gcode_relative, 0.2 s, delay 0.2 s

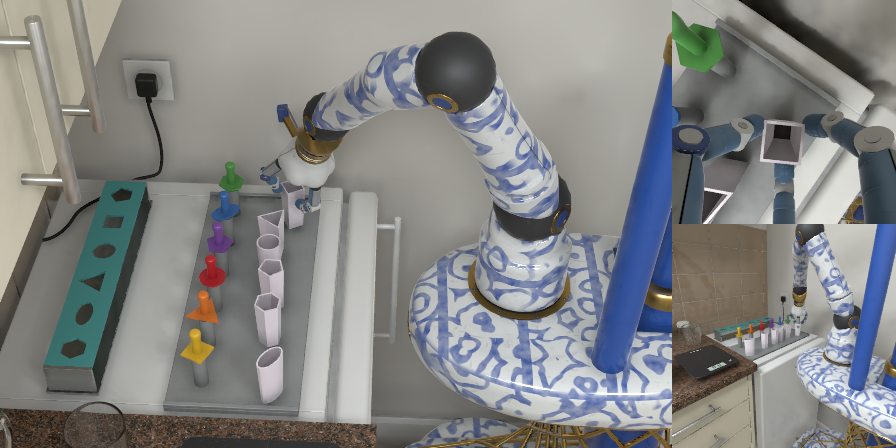R 431 -174 943, 26 -37 -89, -96 -13 -23, 36, tips 0 -26 146, 22 13 146, -22 13 146. Base. Camera 278 1157 2091, 4 -74 -68, -100 -6 0

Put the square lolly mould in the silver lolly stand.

G91 G1 X11.7 Y2.6 Z45.5 A0.0 B0.4 C7.3 S19.9
